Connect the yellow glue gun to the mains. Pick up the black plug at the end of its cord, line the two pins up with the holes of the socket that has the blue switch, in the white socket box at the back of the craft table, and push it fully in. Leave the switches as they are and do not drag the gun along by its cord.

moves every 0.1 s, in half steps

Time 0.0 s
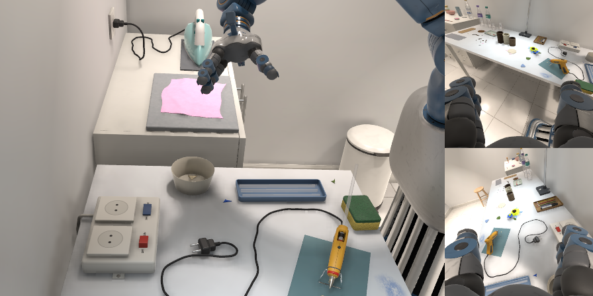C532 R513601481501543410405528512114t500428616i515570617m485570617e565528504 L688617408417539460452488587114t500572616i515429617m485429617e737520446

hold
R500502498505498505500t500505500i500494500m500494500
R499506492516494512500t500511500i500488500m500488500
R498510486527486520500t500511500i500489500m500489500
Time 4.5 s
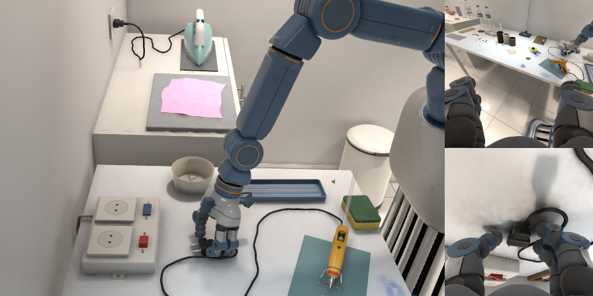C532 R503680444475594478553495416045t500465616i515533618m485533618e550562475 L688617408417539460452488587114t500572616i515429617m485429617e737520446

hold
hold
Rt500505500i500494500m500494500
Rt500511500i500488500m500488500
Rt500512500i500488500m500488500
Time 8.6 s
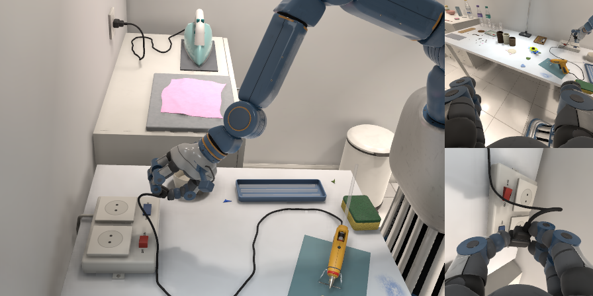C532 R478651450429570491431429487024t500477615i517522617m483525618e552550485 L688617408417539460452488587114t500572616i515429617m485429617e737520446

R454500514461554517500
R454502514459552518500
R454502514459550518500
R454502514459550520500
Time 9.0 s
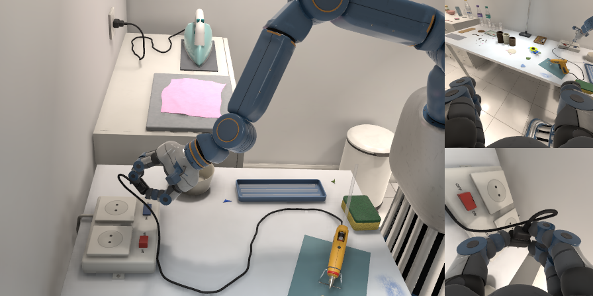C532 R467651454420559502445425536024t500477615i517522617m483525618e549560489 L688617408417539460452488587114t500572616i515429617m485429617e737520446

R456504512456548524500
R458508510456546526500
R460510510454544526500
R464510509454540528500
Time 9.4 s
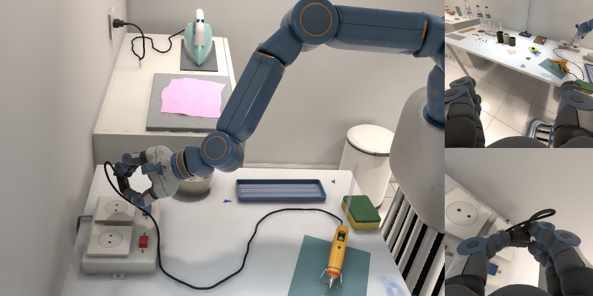C532 R458653456412546513478437575024t500477615i517522617m483525618e546574488 L688617408417539460452488587114t500572616i515429617m485429617e737520446

R468510510455538530500
R475510507458532528500e499568494
R481510505462526525500
R485508506471520520500
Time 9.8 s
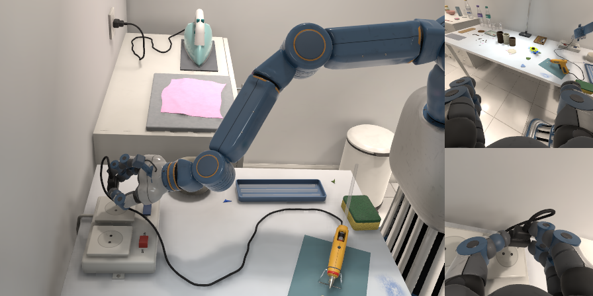C532 R453655457409535521505460591024t500477615i517522617m483525618e546588487 L688617408417539460452488587114t500572616i515429617m485429617e737520446

R492506503480514515500
R496502501489508508500
hold
R500498500
hold
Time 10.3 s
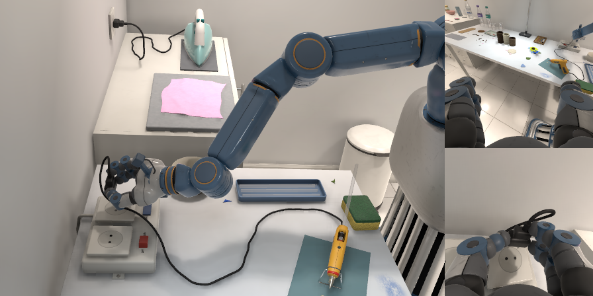C532 R452656458408531524514470594024t500477615i517522617m483525618e547592486 L688617408417539460452488587114t500572616i515429617m485429617e737520446

hold
R502506502500496500500
R505512505500494500500
R507516507500492498500
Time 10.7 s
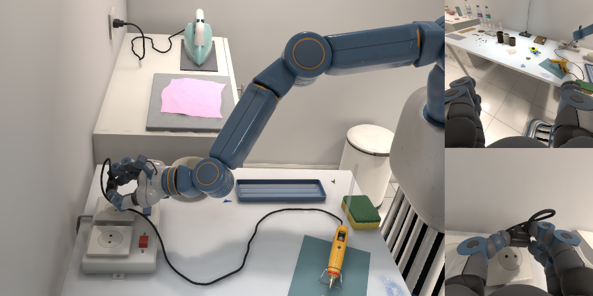C532 R453658458407531521511469595024t500477615i517522617m483525618e547592487 L688617408417539460452488587114t500572616i515429617m485429617e737520446

R509518507500492498500
R507518505500492500500
R506520503
R502518502500498500500
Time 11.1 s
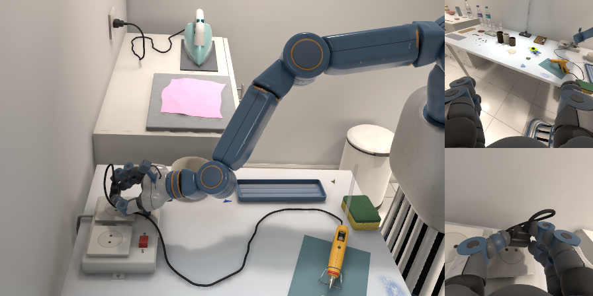C532 R454662459407531517507469595024t500477615i517522617m483525618e547593489 L688617408417539460452488587114t500572616i515429617m485429617e737520446

R500516502
R500512500
R500510500
R500512500
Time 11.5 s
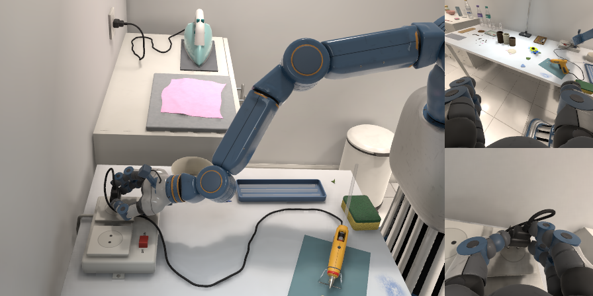C532 R454665459407531517507469595024t500477615i517522617m483525618e547596488 L688617408417539460452488587114t500572616i515429617m485429617e737520446

R500512500
R500512500
R502514500
R502518500
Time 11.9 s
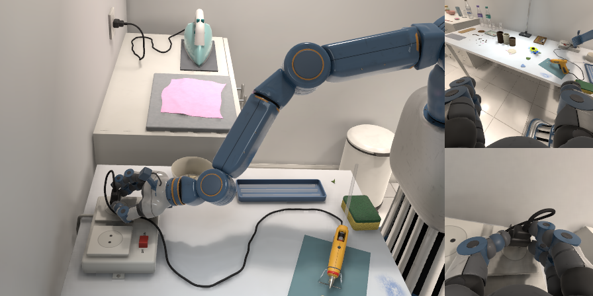C532 R454667459406531517507469595024t500477615i518522617m483525618e547598487 L688617408417539460452488587114t500572616i515429617m485429617e737520446

R500522500
R500524500
R500520500
hold
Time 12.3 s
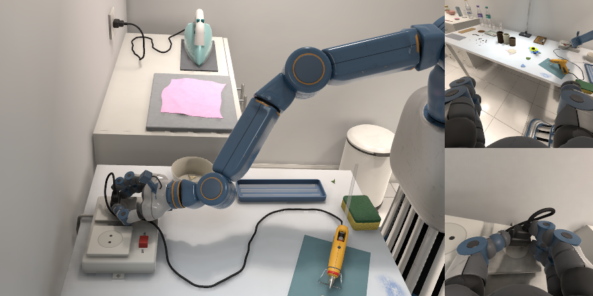C532 R454668459406530517508469595024t500477614i518522617m484526618e548600486 L689617408417539460452487587114t500572616i515429617m485429617e737520446

hold
hold
R500510500500500498500t500520487i498481489m501477487
R500506500500500500500t500509495i498492495m501488494
R500502500t500495500i498505499m501501498
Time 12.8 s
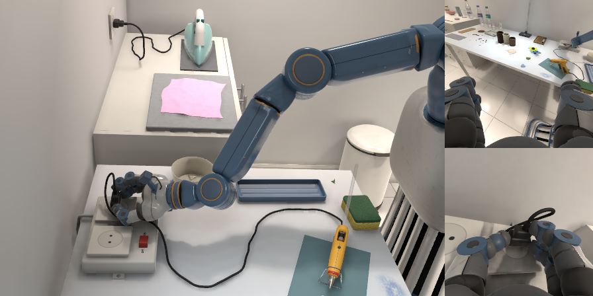C532 R454668459406530518508469595025t500477614i518522617m484526618e548600486 L688617408417539460452488587114t500572616i515429617m485429617e737520446

R500500502t500490501i498509500m501505499
R500498502494496499500t500489502i497510501m501506499
R497496504488494498500t500490502i497510501
R495492505480490499500t500493501i498506500m501502500
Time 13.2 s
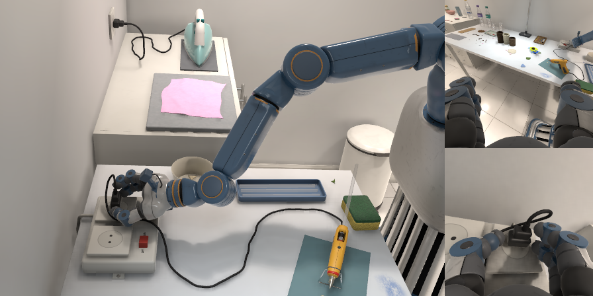C532 R454668459406531514506474596041t500467616i516531617m484531617e547598488 L688617408417539460452488587114t500572616i515429617m485429617e737520446

R495490505472488500500i499501500
R493490507468488497500
R493492507470488496500t500499500
R495494505480490497500t500501500i500499500
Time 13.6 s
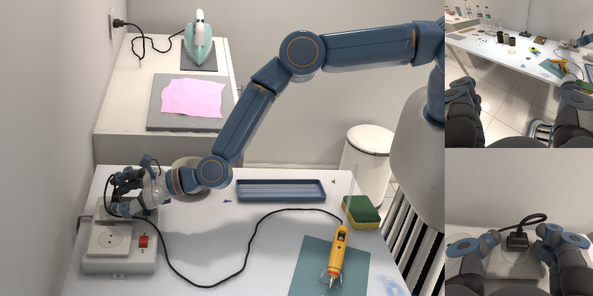C532 R452666461406534498497495600046t500463616i515532617m485532617e547594497 L688617408417539460452488587114t500572616i515429617m485429617e737520446

R497496504490494499500
Rt500502500
Rt500502500
Rt500502500
hold
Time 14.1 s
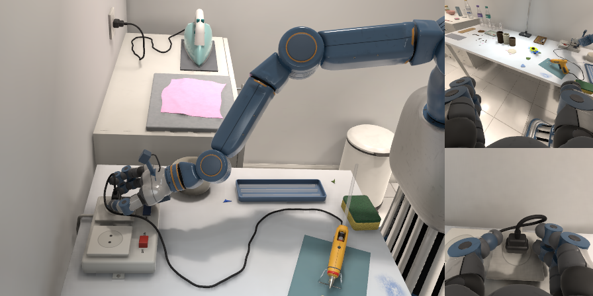C532 R452666461406535494494500600043t500466616i515532617m485532617e547594499 L688617408417539460452488587114t500572616i515429617m485429617e737520446

Rt500503500i500497500m500497500
Rt500508500i500492500m500492500
Rt500512500i500488500m500488500
Rt500513500i500488500m500488500
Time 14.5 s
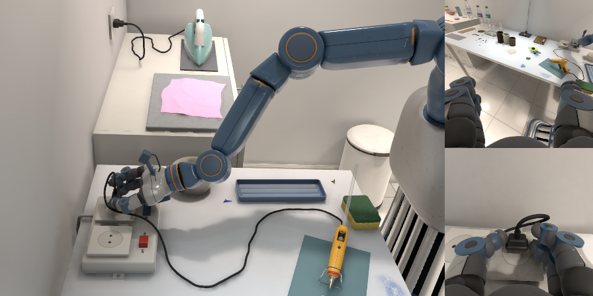C532 R452666461406535494494499600028t500474616i515525618m485525618e547594499 L688617408417539460452488587114t500572616i515429617m485429617e737520446

Rt500507500i500494500m500494500
Rt500511495i500492497m500490496
Rt500521487i500485492m500480490
Rt500528479i500479487m500473484
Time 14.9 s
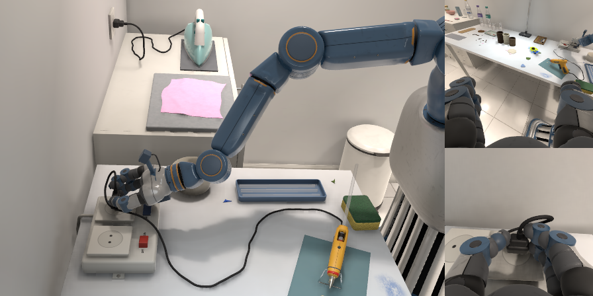C532 R452665461406535495494499600018t500478616i515514614m484525619e547593499 L688617408417539460452488587114t500572616i515429617m485429617e737520446

Ri500484489
R500504500t500525481i500487491
R500508500
R500516500
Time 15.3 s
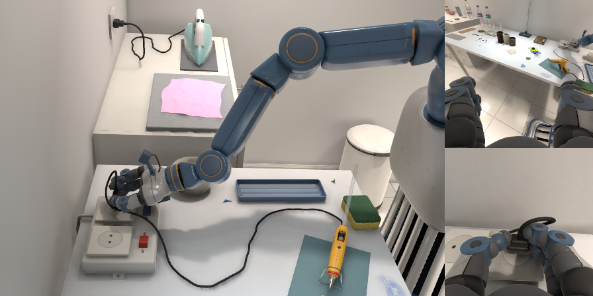C532 R452666461406534495494499600017t500479615i515513614m484525619e547594499 L688617408417539460452488587114t500572616i515429617m485429617e737520446

R500524500498500500500
R500532500
R500540500
R502546502
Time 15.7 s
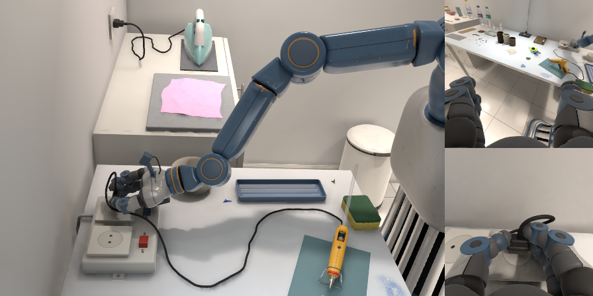C532 R452667461406533495495500600017t500479615i516513614m485525619e547596498 L689617408417538460452487587114t500572616i515429617m485429617e737520446

R502552502
R502550502
R501552504
R501554504
